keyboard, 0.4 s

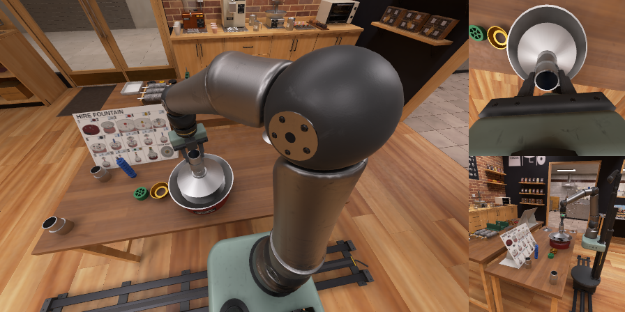R -146 444 365, 0 100 -1, 91 0 41, 46. Base. Camera 710, 0 77 63, 100 0 0

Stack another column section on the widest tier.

> f21 x10
